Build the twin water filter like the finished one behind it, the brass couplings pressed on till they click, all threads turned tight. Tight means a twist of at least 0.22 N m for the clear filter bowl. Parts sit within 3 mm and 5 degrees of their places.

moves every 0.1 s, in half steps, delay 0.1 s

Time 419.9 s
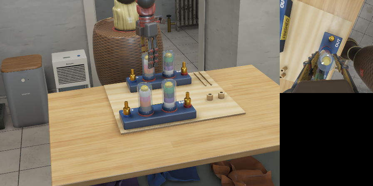C526 R502659661500600501452499588053e493513732

R502504499498612500500
R502504499498612501500
R504504499498612501500
R504504499498612501500
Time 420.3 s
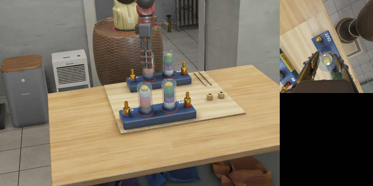C526 R502659661500600501531499595053e493514732

R504504499498608501500
R504504499498588501500
R504504499498564501500
R504502499498534501500
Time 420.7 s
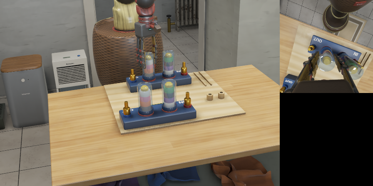C526 R502659661500600501585499553053e493514731

R504502499498512501500
hold
hold
R504502499500500502508
hold
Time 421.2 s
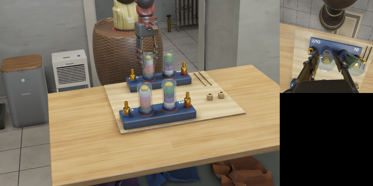C526 R502659661501600501590499544053e493513732

hold
hold
R504504501
hold
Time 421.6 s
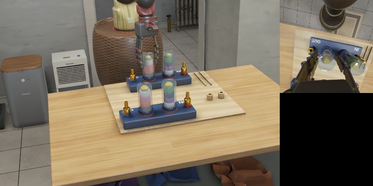C526 R502659661500600500590500544061e493513732

R504504501500484500500
R504502499500458500500
R502502499500430500500
R502502499501406502500
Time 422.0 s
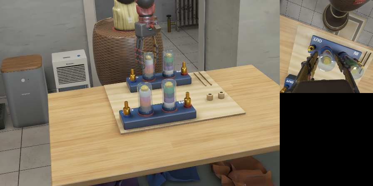C526 R502659661500600500579500561061e493513732

R504504501501394502500
R506504501502390500500
R504502501500388500500
R502502499500388500500
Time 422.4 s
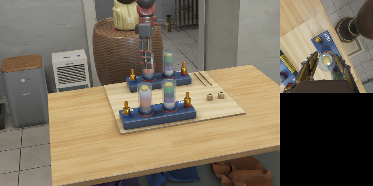C526 R502659661500600500515500599061e493513732

R502502499501388502500
R504504499501388502500
R506502499502388500500
R504502501502388500500
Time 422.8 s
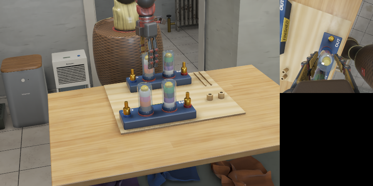C526 R502659661500600500438500579061e493513732

R502502499500388500500
R504504499500390500500
R504502499500390502500
R504502499501388502500
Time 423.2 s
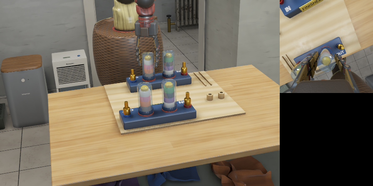C526 R502659661500600500400500510061e493513732

R504502499501388502500
R504504499502388500500
R504502499500388500500
R504502499500388500500
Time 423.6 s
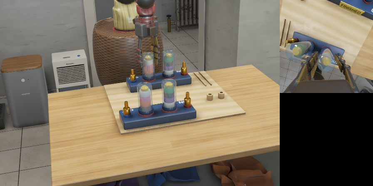C526 R502659661500600500425500434061e493513732

R504502501500390502500
R504504501501390502500
R504502499501388502500
R505502497502388500500
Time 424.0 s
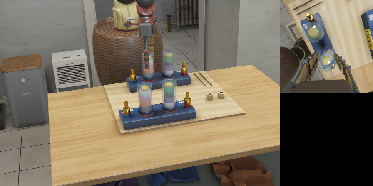C526 R502659661500600500495500400061e493513732

R504502499500388500500
R504504501500388500500
R504502501500388500500
R504502499501388502500
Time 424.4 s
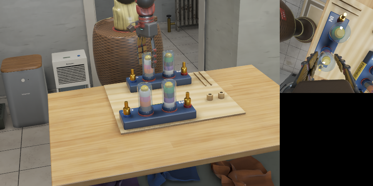C526 R502659661500600500569500428061e493513732

R504502499501402502500
R504504499500424500500
R504502499500450500500
hold
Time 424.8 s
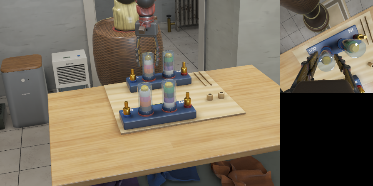C526 R502659661500600500599500484061e493513732

R504502499
R504504499500500500500
hold
hold
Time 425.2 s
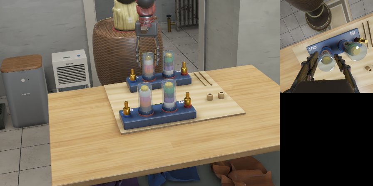C526 R502659661500600500599500490061e493513732

R504502501500500500490
hold
hold
hold
hold
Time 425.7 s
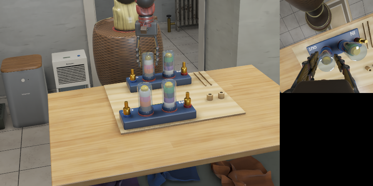C526 R502659661500600500599500490055e493513732

R502502499500500500496
R504502499500516500500
R504502499500542500500
R504504499500570500500
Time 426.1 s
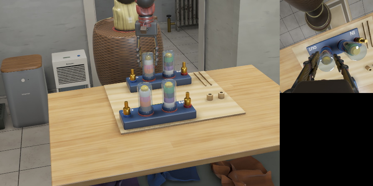C526 R502659661500600500599500486053e493513732

R504504499500594500500
R502504499500608500500
R502504499500612500500
R504504499500612500500
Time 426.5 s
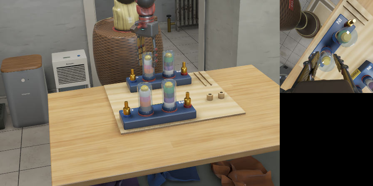C526 R502659661500600500572500431053e493513732

R504504499498610500500
R504504499498610500500
R504504499498612500500
R504504499498612500500
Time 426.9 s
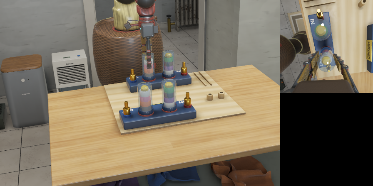C526 R502659661500600501500501400053e493513731

R504504499498612500500
R504504499498612500500
R504504499498612500500
R504504499498612501500
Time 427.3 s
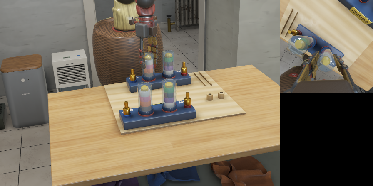C526 R502659661500600501427501431053e493513731

R504504499498612501500
R504504499498612501500
R504504499498610501500
R504504499500610500500
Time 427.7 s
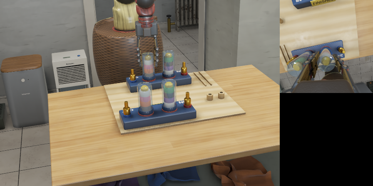C526 R502659661500600500400500505053e493513732

R504504499500612500500
R504504499500612500500
R504504499498612500500
R504504499498612500500
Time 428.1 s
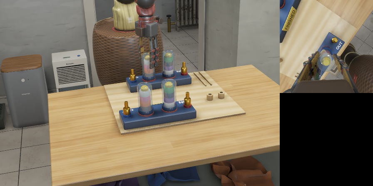C526 R502659661500600501435499576053e493514731

R504504499498612500500
R504504499498612500500
R504504499498612500500
R504504499498612500500
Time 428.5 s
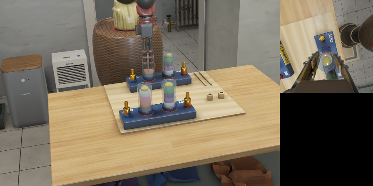C526 R502659661500600501510499600053e493514731

R504504499498612501500
R504504499498600501500
R504504499498578501500
R504504499498548501500
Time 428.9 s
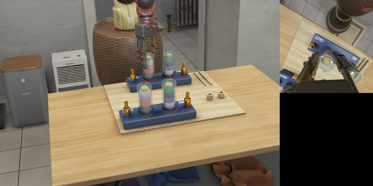C526 R502659661500600501577499564053e493514731

R504504499500522502500
hold
hold
R504504499500500502510
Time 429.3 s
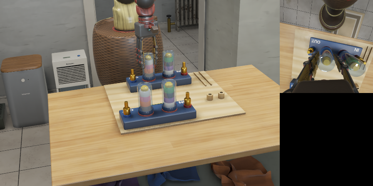C526 R502659661500600501589499545053e493514732

R504504499500500502508
hold
hold
R504502499
hold
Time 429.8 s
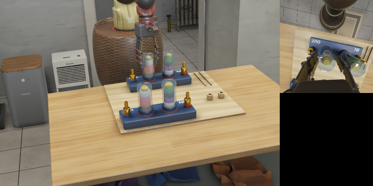C526 R502660661500600500589500545061e493514731

R502502499500494500500
R502502500500472500500
R504502499500444500500
R504502499500416502500
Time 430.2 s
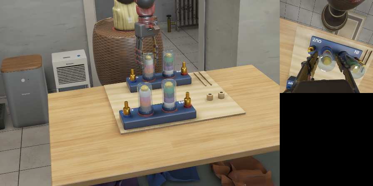C526 R502659661500600500583500556061e493514732

R504504499501398502500
R504504501501390502500
R504502499502390500500
R504502499502388500500
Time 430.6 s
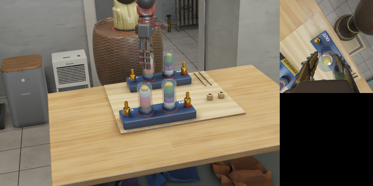C526 R502660661500600500524500597061e493514732

R504502499502388500500
R504504501500388500500
R504502501500390500500
R502502500501390502500
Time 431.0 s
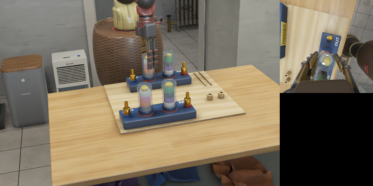C526 R502660661500600500446500584061e493513732

R504502499501388502500
R505504497502388500500
R504504499500388500500
R502502499500388500500
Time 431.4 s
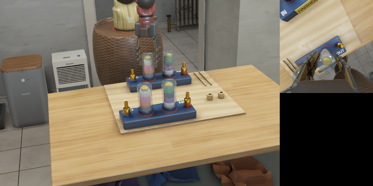C526 R502660661500600500402500519061e493514731

R504502501500388502500
R504502499501390502500
R504504499501390502500
R504502499502388500500
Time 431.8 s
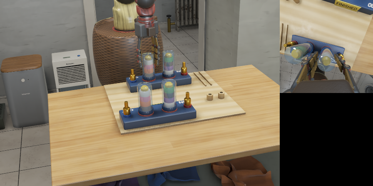C526 R502659661500600500418500442061e493513732

R504502499500388500500
R504502499500388500500
R504502499500388502500
R504502499501388502500
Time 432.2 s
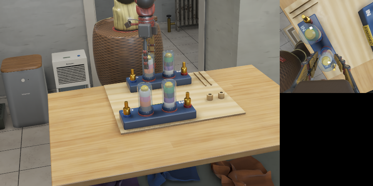C526 R502660661500600500486500401061e493513732

R504502499501390502500
R504504499502390500500
R504504501500388500500
R504502501500388500500
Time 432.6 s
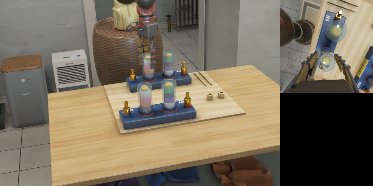C526 R502660661500600500562500421061e493513731

R504502501500392500500
R504502499501412502500
R504502499501436502500
R504502499500466500500
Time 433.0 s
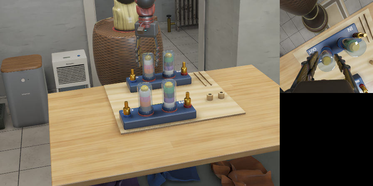C526 R502659661500600500598500480061e493513731

R504504499500488500500
R504504499500498500500
R504502499
hold
R504502501500502500488
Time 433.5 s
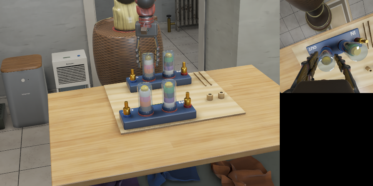C526 R502660661500600500600500490061e493513731

hold
hold
hold
hold
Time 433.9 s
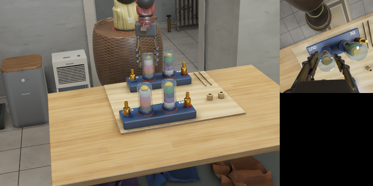C526 R502659661500600500599500489055e493513732

hold
hold
R504502499500498500494
R504502499500504500500
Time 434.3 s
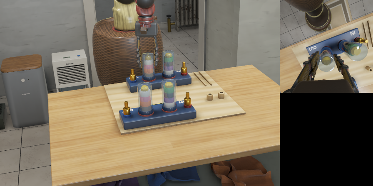C526 R502659661500600500599500489053e493513732

R504502499500528500500
R504504499500556500500
R504504499500582500500
R504504499500600500500
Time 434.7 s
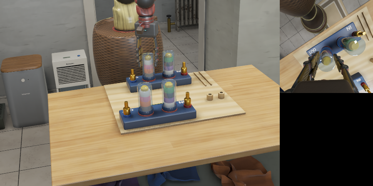C526 R502659661500600500593500463053e493513731

R504504499500610500500
R504504499500612500500
R504504499498610500500
R504504499498610500500
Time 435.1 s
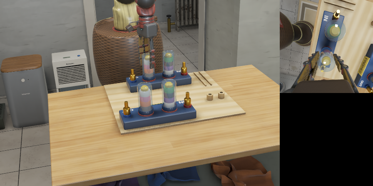C526 R502660661500600500539500408053e493513731

R504504499498610500500
R504504499498612500500
R504504499498612500500
R504504499498610500500
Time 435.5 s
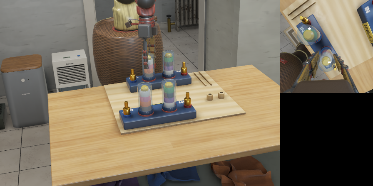C526 R502660661500600501461501408053e493514731

R504504499498610500500
R504504499496612501500
R504504499498612501500
R504504499498610501500
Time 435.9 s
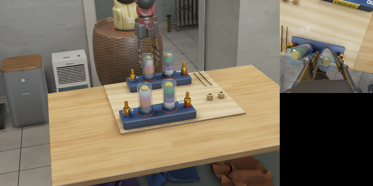C526 R502660661500600501407501464053e493514731

R504504499498610501500
R504504499498610501500
R504504499498610501500
R504504499500612502500
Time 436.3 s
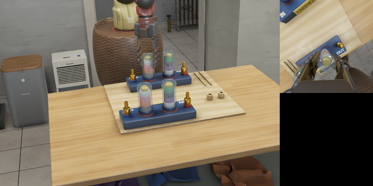C526 R502660661500600500409500542053e493514731

R504506499500612502500
R504506499500610500500
R504506499500610500500
R504506499500608500500
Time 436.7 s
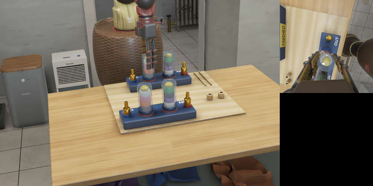C526 R502660661500600500467500594053e493514731

R504506499498598500500
R504506499498584500500
R504506499498566500500
R504506499498550500500
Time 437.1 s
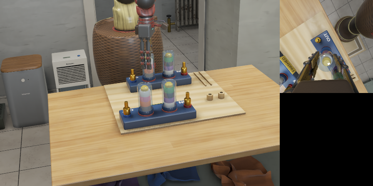C526 R502660661500600501533499595053e493514731

R504506499498536500500
R504506499498526501500
R504506499500520502500
R502504499500516500500
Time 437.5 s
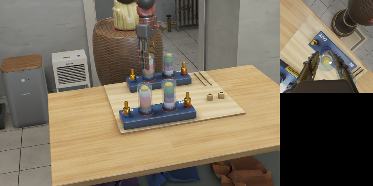C526 R503660661500600500553500585053e493514731

hold
hold
R502504500500506500510
R502504500500506500508
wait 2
